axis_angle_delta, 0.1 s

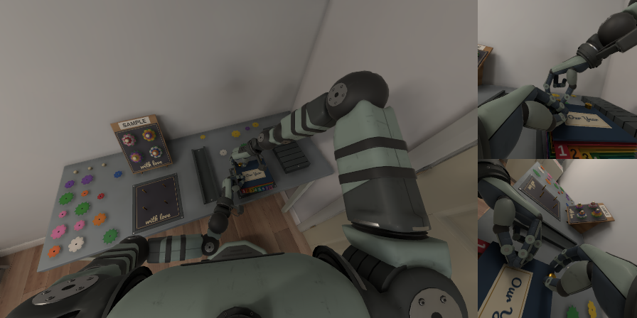R 484 -46 67, -1 0 -100, 29 96 -1, 19, tips 14 25 104, 20 56 105, 5 57 105, -8 35 52. L 419 -52 62, 50 -78 -36, -86 -41 -30, 0, tips 12 -36 103, 20 -41 105, 6 -45 107, -9 -35 50. Base. Head -6 57. Camera 121 -7 686, 54 -5 -84, -10 -99 0

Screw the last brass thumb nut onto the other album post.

right position: 0.3 -0.1 0.2; rotation: 0.00 0.05 1.00 0.4; gripper: 3.1; thumb: -0.3 -0.9 0.1; index: 0.0 0.3 0.0; middle: 0.0 0.3 0.1; ring: 0.0 -0.1 0.4
left position: 0.0 0.1 -0.8; rotation: 0.73 0.68 0.04 1.1; gripper: 0.0; thumb: 0.1 -0.3 -0.1; index: 0.0 0.1 0.0; middle: -0.1 0.6 -0.3; ring: 0.0 0.0 -0.1
base: 0.0 0.0 0.0
